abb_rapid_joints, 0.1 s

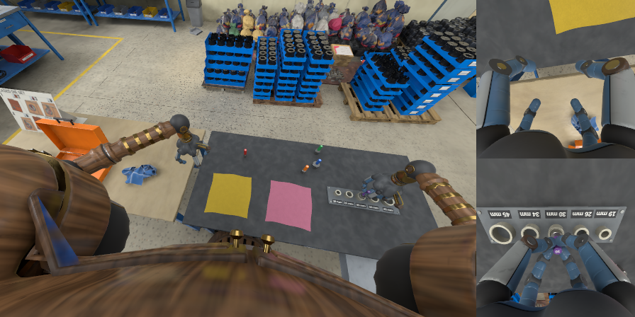R joints 95 66 -107 91 65 -76 -41, 482 -662 893, 0 0 -100, 72 69 0, 11, tips 0 -11 178, 14 -1 178, 0 20 180, -14 -2 178. L joints 74 62 -108 116 57 -88 82, 534 328 949, 0 1 -100, -82 -57 -1, 110, tips 0 65 179, 65 0 179, 0 -65 179, -65 0 179. Torso joints 516. Base. Camera 101 8 1744, 50 8 -86, 15 -99 0
T_ROB_R: MoveAbsJ [95.1,65.8,-106.6,91.3,64.6,-75.6,-40.6], vmax, fine, tool0;
T_ROB_R: g_MoveTo 11.3;
T_ROB_R: Set_thumb [0.0,-11.0,177.7];
T_ROB_R: Set_index [13.6,-1.4,177.5];
T_ROB_R: Set_middle [0.2,19.9,180.0];
T_ROB_R: Set_ring [-13.9,-1.8,177.6];
T_ROB_L: MoveAbsJ [74.4,61.6,-107.9,115.9,56.5,-87.9,81.8], vmax, fine, tool0;
T_ROB_L: g_MoveTo 110.0;
T_ROB_L: Set_thumb [0.0,64.9,178.9];
T_ROB_L: Set_index [64.5,0.0,179.1];
T_ROB_L: Set_middle [0.0,-64.7,178.8];
T_ROB_L: Set_ring [-64.5,0.0,179.1];
Set_torso [515.6];
Set_base [0.0,0.0,0.0];

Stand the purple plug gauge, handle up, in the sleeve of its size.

T_ROB_R: MoveAbsJ [95.0,65.8,-106.6,91.2,64.7,-75.5,-40.7], vmax, fine, tool0;
T_ROB_R: g_MoveTo 0.5;
T_ROB_R: Set_thumb [0.0,-12.1,177.8];
T_ROB_R: Set_index [14.1,-0.7,177.5];
T_ROB_R: Set_middle [0.2,20.4,180.5];
T_ROB_R: Set_ring [-14.5,-1.1,177.6];
T_ROB_L: g_MoveTo 110.2;
T_ROB_L: Set_thumb [0.0,65.0,178.9];
T_ROB_L: Set_index [64.3,0.0,179.4];
T_ROB_L: Set_middle [0.0,-64.5,179.3];
T_ROB_L: Set_ring [-64.3,0.0,179.4];
